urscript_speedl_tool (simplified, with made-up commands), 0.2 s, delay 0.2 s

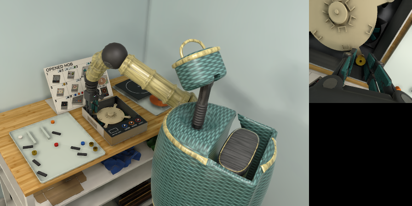R -275 1163 1553, 0 100 0, -68 0 -73, 32. Base. Camera 1233, 6 57 82, 100 -10 0

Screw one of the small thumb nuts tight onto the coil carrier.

speedl(in_tool([-0.002, -0.002, 0.000, 0.00, 0.00, -0.44]), a=5)
rq_move(172)
set_base([0.000, 0.000, 0.00])
